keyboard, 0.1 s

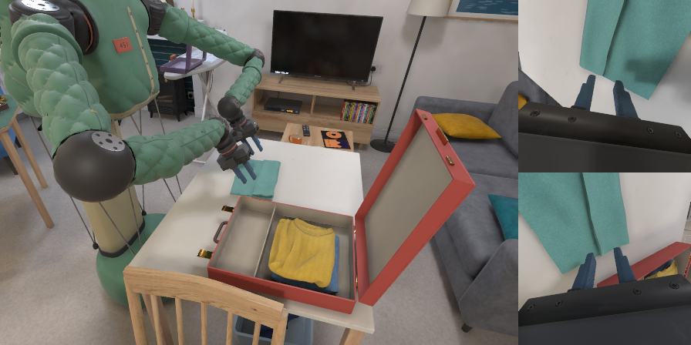R -17 601 839, 53 85 -8, 84 -53 -12, 30. L 8 603 1042, 53 85 -8, -84 53 12, 31. Base. Camera 668, 2 57 82, 100 -3 0

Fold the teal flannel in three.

R> a8 f1 w2 j4 L> a7 w1 j4
